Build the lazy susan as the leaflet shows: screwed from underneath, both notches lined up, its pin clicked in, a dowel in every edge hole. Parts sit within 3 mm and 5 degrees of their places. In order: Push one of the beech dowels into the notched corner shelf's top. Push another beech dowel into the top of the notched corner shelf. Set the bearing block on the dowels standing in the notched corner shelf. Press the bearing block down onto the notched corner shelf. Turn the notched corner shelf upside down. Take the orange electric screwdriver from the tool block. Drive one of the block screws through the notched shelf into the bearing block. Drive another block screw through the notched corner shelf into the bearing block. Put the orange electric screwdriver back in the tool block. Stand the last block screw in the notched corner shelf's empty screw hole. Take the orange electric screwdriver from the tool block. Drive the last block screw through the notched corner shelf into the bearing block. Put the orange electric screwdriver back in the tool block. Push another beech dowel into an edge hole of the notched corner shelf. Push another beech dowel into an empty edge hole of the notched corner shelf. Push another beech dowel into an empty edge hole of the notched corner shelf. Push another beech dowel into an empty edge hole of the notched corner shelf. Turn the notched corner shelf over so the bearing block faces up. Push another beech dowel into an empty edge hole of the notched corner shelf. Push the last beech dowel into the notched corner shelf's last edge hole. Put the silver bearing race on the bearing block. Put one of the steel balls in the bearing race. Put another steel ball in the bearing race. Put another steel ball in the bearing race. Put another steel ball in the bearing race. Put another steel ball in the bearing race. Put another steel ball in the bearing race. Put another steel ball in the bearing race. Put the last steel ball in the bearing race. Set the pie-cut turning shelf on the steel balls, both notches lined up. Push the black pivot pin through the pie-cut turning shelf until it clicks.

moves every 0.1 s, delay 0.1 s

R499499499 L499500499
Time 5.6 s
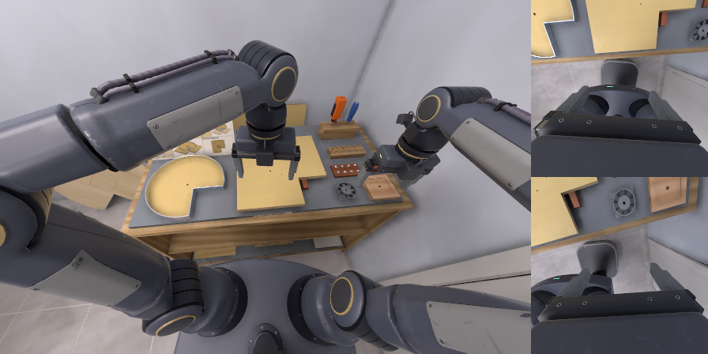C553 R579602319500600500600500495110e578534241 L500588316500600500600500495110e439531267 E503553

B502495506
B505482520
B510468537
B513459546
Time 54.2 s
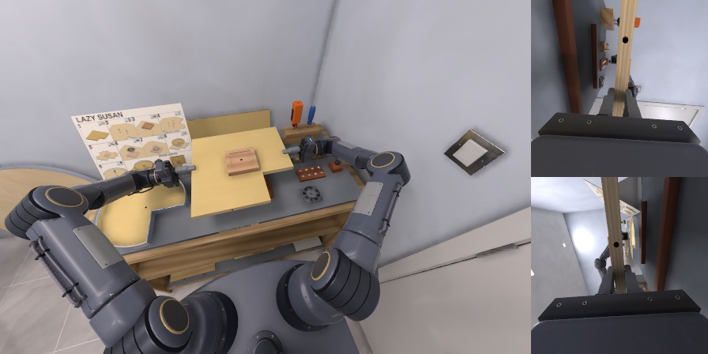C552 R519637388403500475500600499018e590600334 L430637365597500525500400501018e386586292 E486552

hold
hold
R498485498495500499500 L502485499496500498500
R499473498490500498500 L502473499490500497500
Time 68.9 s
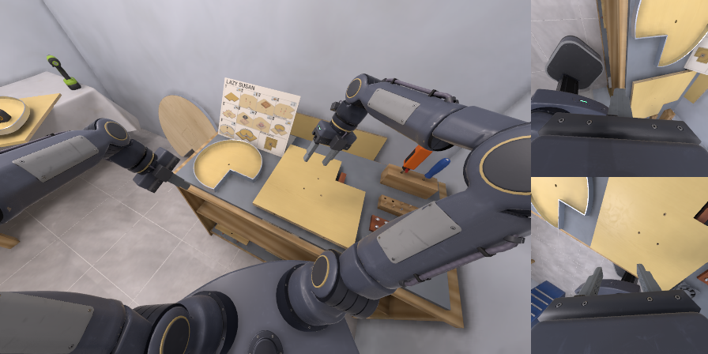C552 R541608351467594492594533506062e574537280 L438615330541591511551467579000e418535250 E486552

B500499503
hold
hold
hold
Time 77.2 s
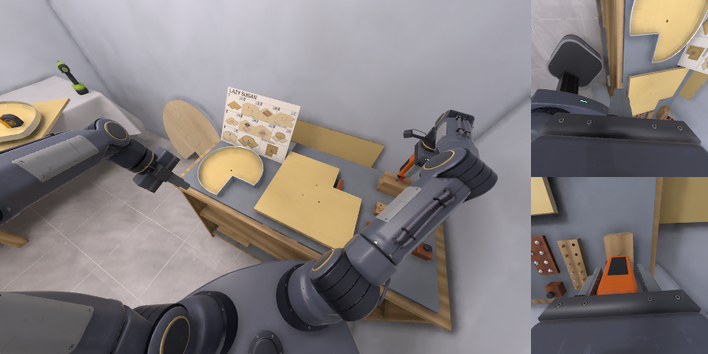C552 R650645373500600500546500589058e603576311 L438615330541591511551467579000e417535250 E486552

R499498499500500500460
R499498498500500500490
R499497498500500500490
R499489498500500500490
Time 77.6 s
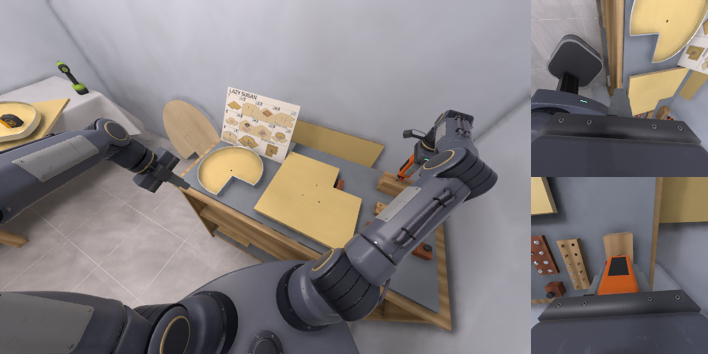C552 R650645373500600500547500588042e603576311 L438615330541591511551467579000e417535250 E486552

R499479498
R499472499
R499471499
R499472499
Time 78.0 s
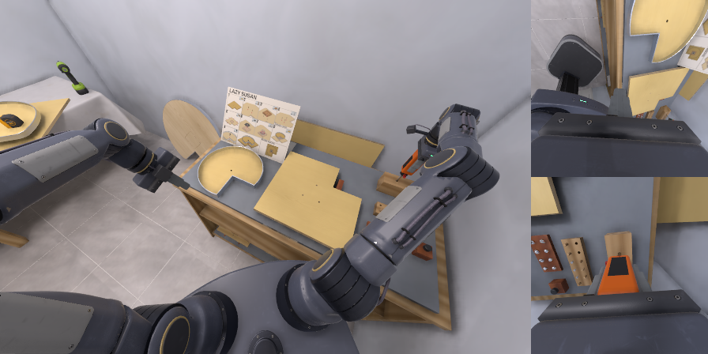C552 R650638373500600500547500588042e602574311 L438615330541591511551467579000e417535249 E486552

R499473497
R497475492
R495477485
R491486472
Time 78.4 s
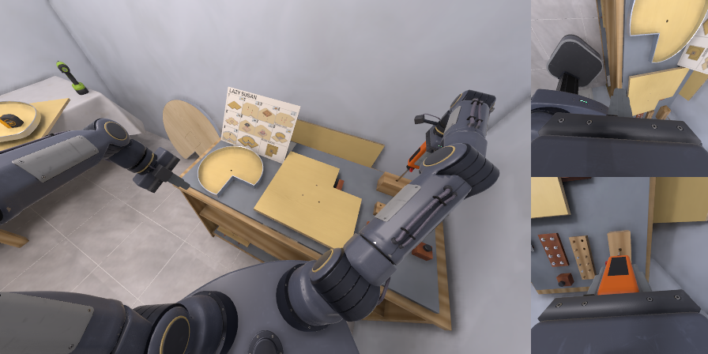C552 R650628371500600500547500589042e600572310 L438615330541591511551467579000e417535249 E486552

R486495460
R482499451
R480500445
R481504446
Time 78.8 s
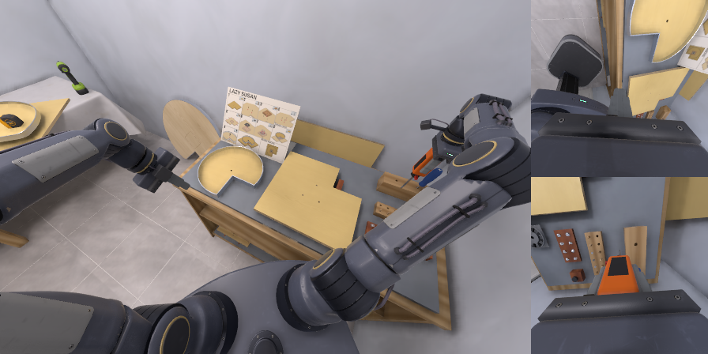C552 R645625356501600500547500588042e596555295 L438615330541591511552467579000e417535250 E486552

R483512451
R486518462
R491520476
R495515489
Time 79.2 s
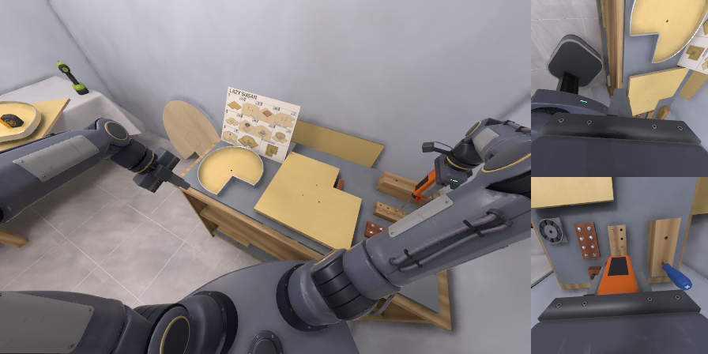C552 R638630336501600500547500588042e588544283 L438615330541591511551467579000e418535250 E486552

R498506495
hold
hold
hold
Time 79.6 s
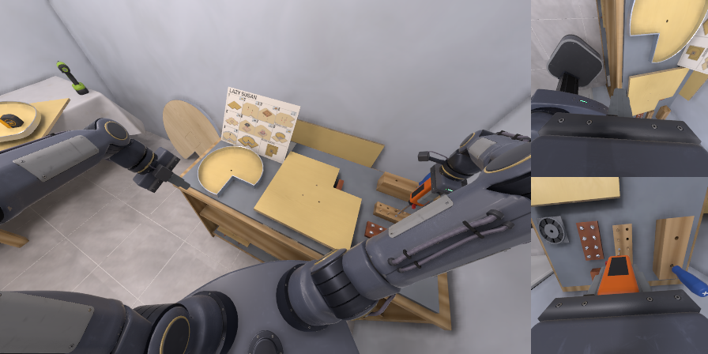C552 R637635334500600500547500589042e587544282 L438615330541591511551467579000e417535250 E486552

hold
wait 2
R500503498
R501507497501501500500
R501507497
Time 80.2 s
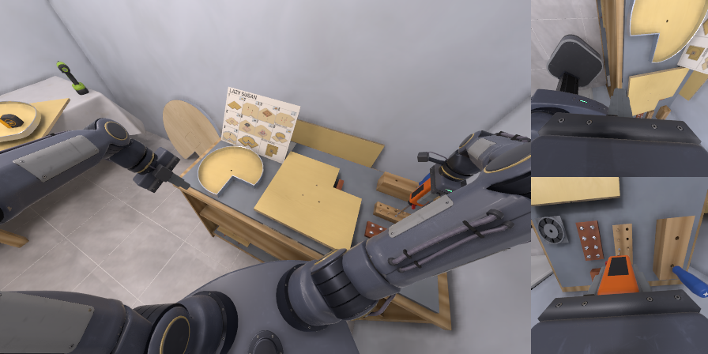C552 R637636334500600500547500588042e587544282 L438615330541591511551467579000e418535250 E486552

R500505498
R499504499
R499505499
hold
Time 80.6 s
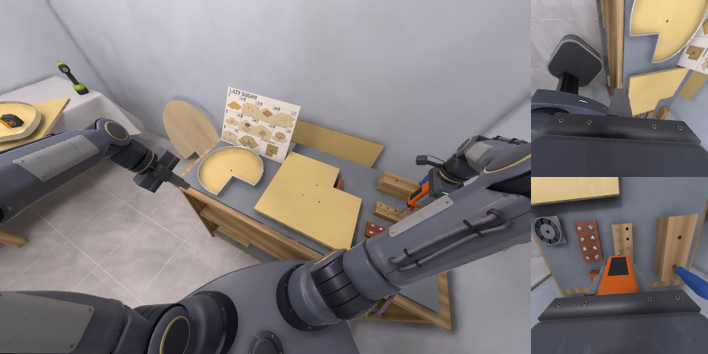C552 R638638333500600501547499588042e588545283 L438615330541591511551467579000e418535250 E486552

hold
hold
R500503498500500500500
hold
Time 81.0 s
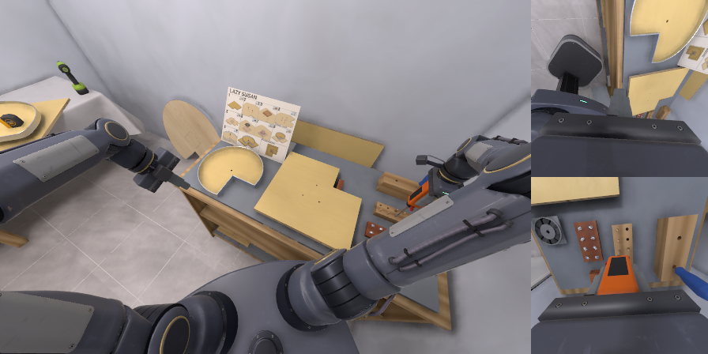C552 R638638334500600501547499588042e589545283 L438616330541591511551467579000e418535250 E486552

hold
hold
hold
hold
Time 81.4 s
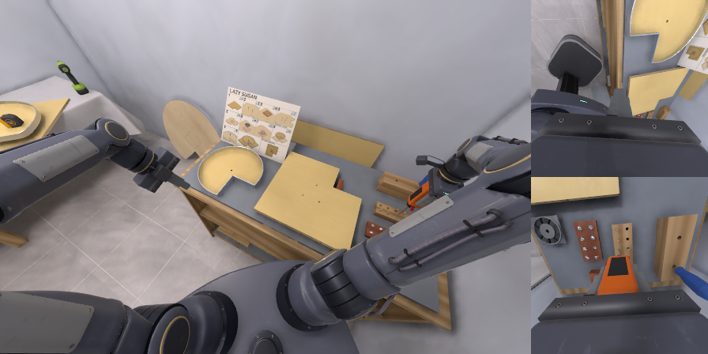C552 R638638333500600501547499588042e589545283 L438616330541591511551467579000e418535250 E486552

hold
hold
R499497498
R499490499
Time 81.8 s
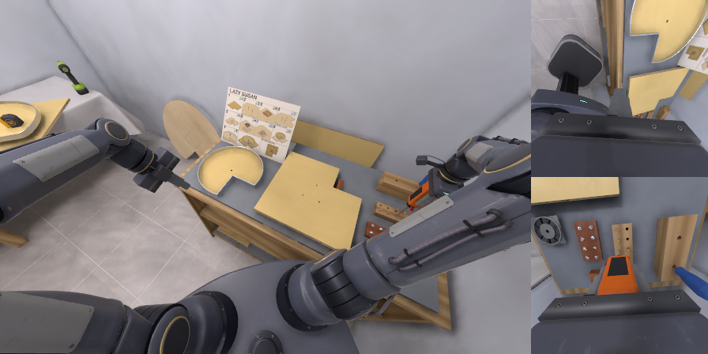C552 R638638333500600501547499588042e589545283 L438615330541591511551467579000e418535250 E486552

R500484499
R499481499
R493481500
R486479502
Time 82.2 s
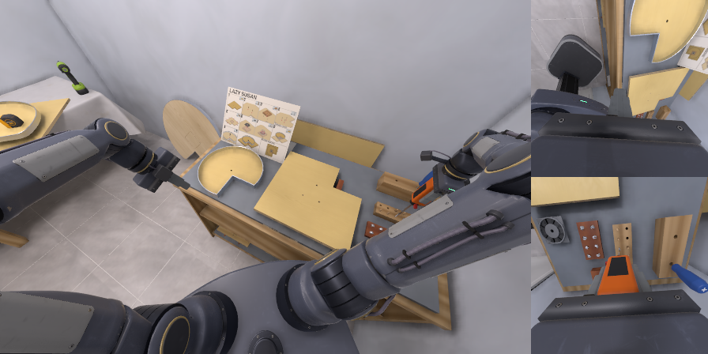C552 R637633333500600501547500588042e587544282 L438615330541591511551467579000e417535250 E486552

R474476506
R462476508
R453482511
R448491512
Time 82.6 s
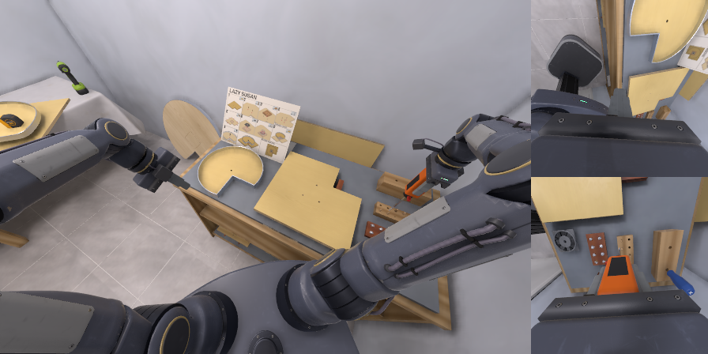C552 R625624337500600501547499588042e580539279 L438615330541591511551467579000e417535250 E486552

R447497512
R447498512
R449498512
R447498513
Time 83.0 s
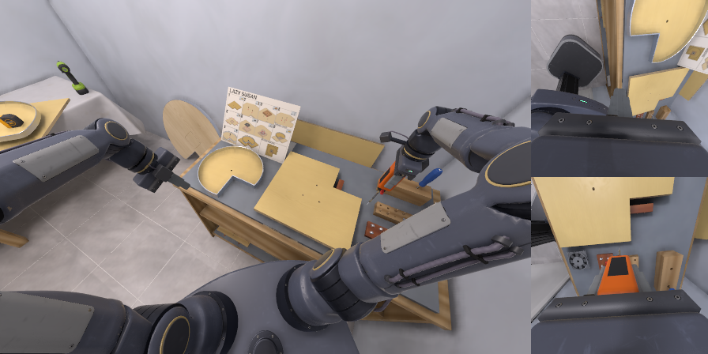C552 R602623342500600500547499588042e574536275 L438615330541591511551467579000e418535250 E486552

R449498512
R448498513
R449498512
R448498512
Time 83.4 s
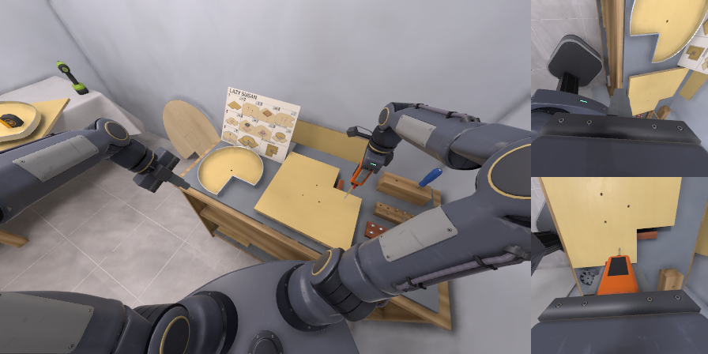C552 R580623348500600501547499588042e573536274 L438615330541591511551467579000e418535250 E486552

R447498513
R449499513
R449502512e510510525
R451505511
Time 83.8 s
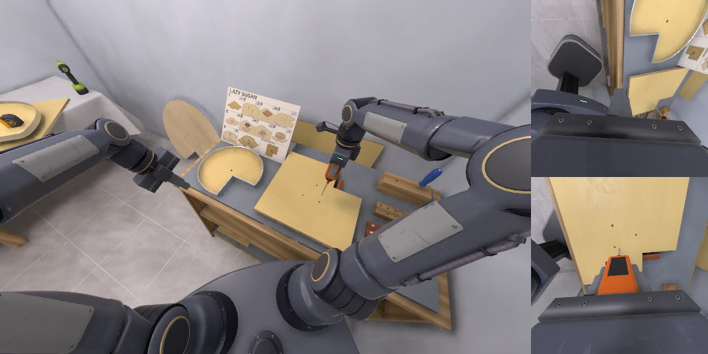C552 R558623354501600501547499588042e576538280 L438615330541591511551467579000e418535250 E486552

R462506509
R472506507
R486504503
hold
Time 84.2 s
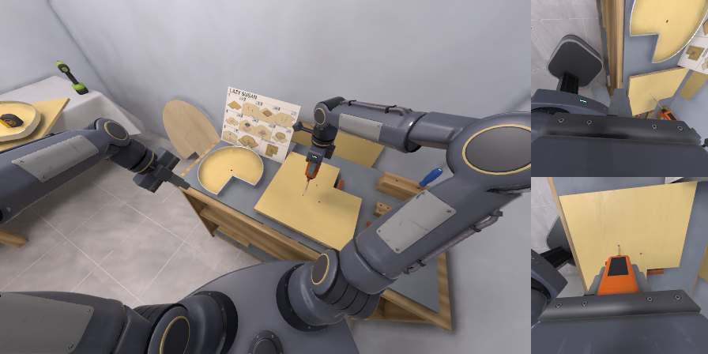C552 R543626357500600500547500588042e578542291 L438615330541591511551467579000e418535250 E486552

hold
hold
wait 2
R501498499
R502499499
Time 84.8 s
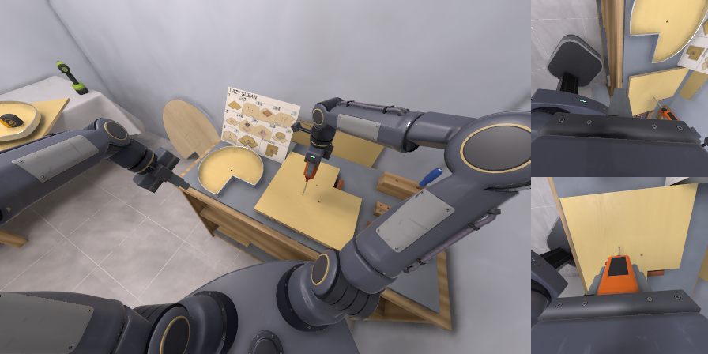C552 R542626358500600501547499588042e578542292 L438615330541591511551467579000e418535250 E486552

hold
hold
R500498499
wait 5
R499504499
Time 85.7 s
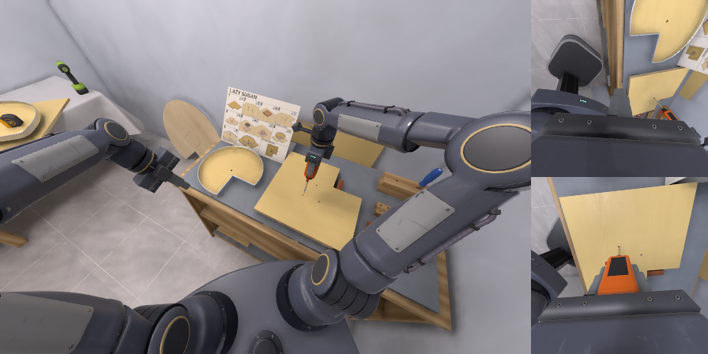C552 R543626358500600501547499588042e578542292 L438615330541591511551467579000e418535250 E486552

R498509499499500500500
R499511499
R500510499
R500509499
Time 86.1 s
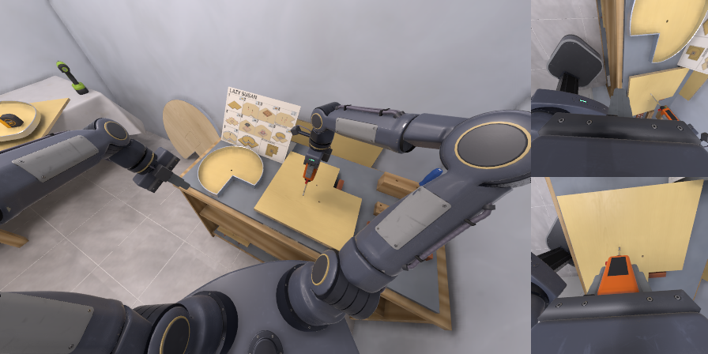C552 R543631358500600500547500588042e579543294 L438615330541591511551467579000e418535250 E486552

R500509498
R500505499
hold
R500498499
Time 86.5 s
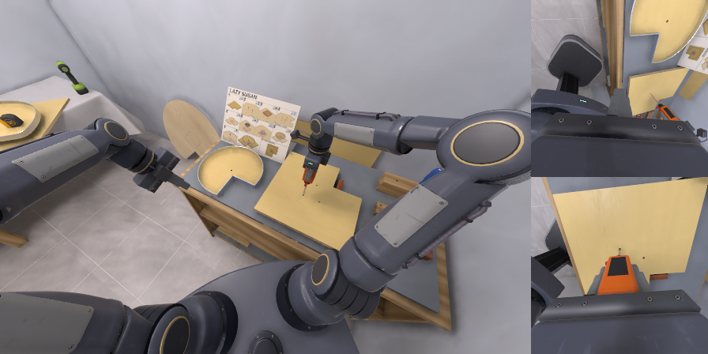C552 R543634358500600500547500588042e579544296 L438615330541591511551467579000e418535250 E486552

hold
hold
hold
R500500499
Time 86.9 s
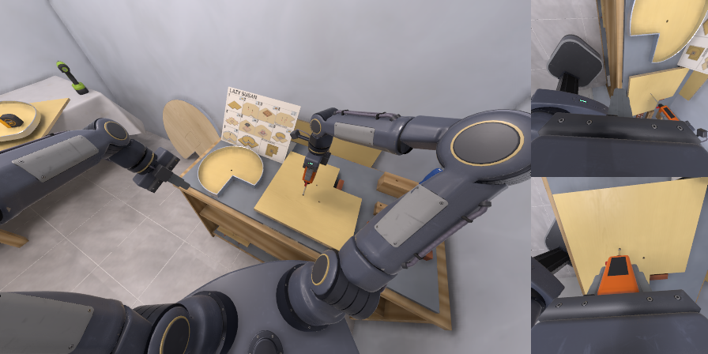C552 R543634358500600500547500588042e579544296 L438615330541591511551467579000e418535250 E486552

R500503499
R500505499
R500506498
R500507498
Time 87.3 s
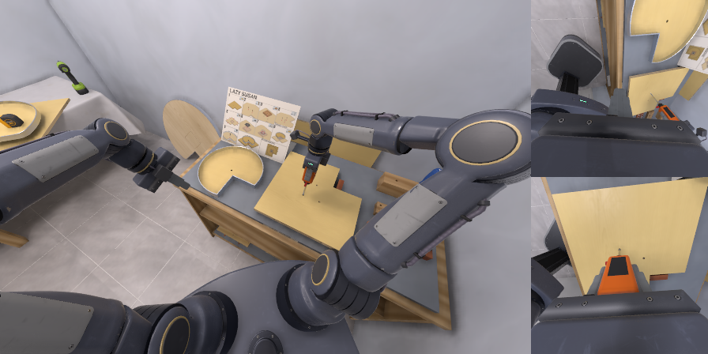C552 R543635358500600500547500588042e579544297 L438615330541591511551467579000e418535250 E486552

hold
hold
R501507499
hold
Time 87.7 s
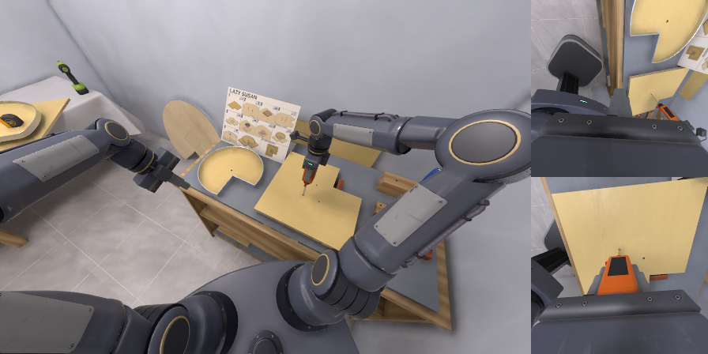C552 R543635358501600500547500588042e579544297 L438616330541591511551467579000e418535250 E486552

R500507498
R500507498
hold
hold
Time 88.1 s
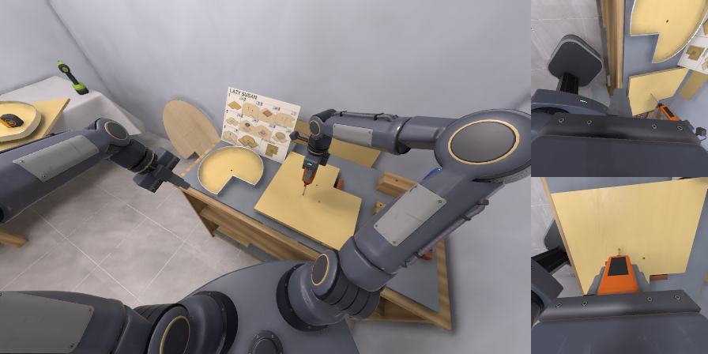C552 R543635358501600500547500588042e579544297 L438615330541591511551467579000e418535250 E486552

R501507498
hold
hold
R500507499
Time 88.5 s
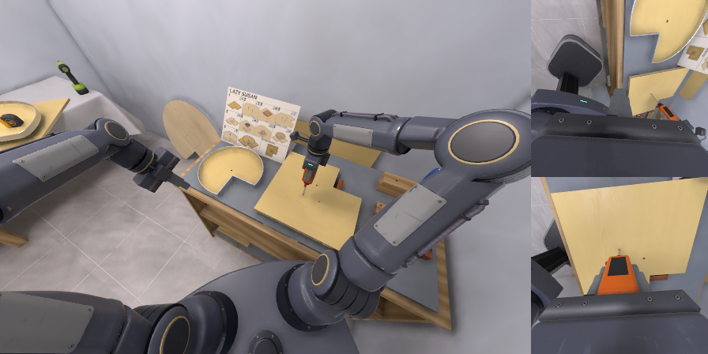C552 R543635358500600500547500588042e579544297 L438615330541591511551467579000e418535250 E486552

hold
R500507498
hold
R501507498
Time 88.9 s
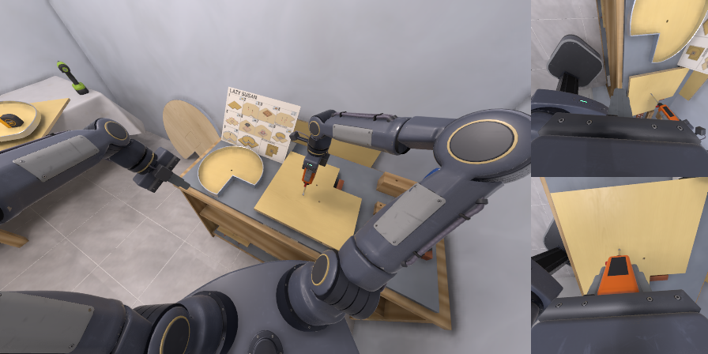C552 R543636358501600500547500588042e579545298 L438615330541591511551467579000e418535250 E486552

hold
R500507499
R500507499
hold
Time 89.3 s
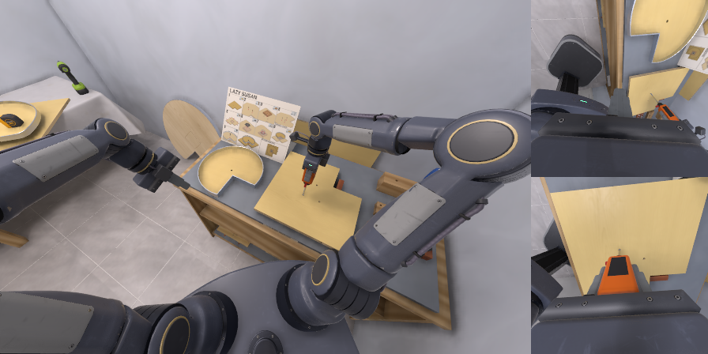C552 R543636358501600500547500589042e579545298 L438615330541591511551467579000e418535250 E486552

R501507498
hold
R500507498
R500508498
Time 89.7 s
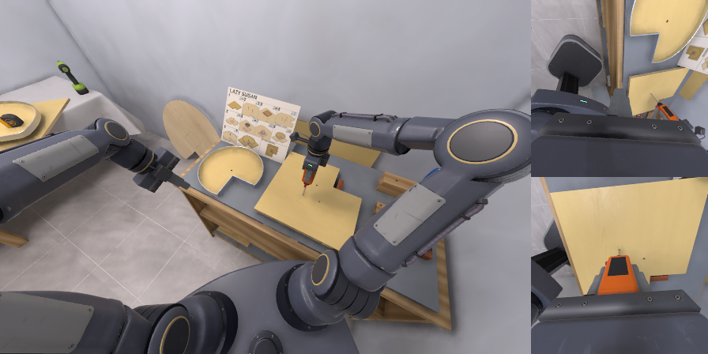C552 R543636358500600500546500589042e579545298 L438615330541591511551467579000e418535250 E486552

hold
hold
hold
hold
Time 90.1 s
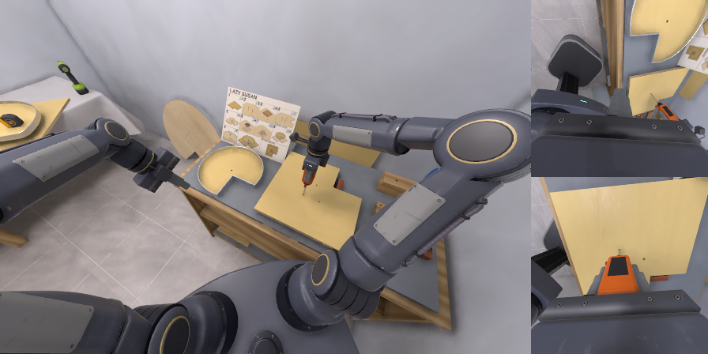C552 R543636358501600500546500589042e579545298 L438615330541591511551467579000e418535250 E486552

hold
hold
R500508499
hold
